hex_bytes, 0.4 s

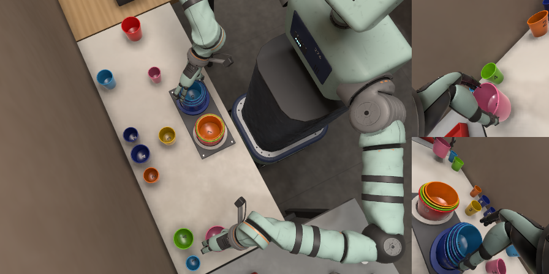R -58 929 366, 1 100 -1, -69 0 -72, 81, tips 13 -10 103, 18 87 105, 3 89 105. L 23 954 -88, 0 100 -1, 88 0 47, 65, tips 13 -1 105, 18 -79 106, 4 -79 106. Base. Camera 1050, -1 98 22, 100 1 0

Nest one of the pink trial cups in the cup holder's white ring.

5687C060B7FF7FD93D00080681680F800800800800800800C3D9D56708048159735E4800800800800800800800800800800800800
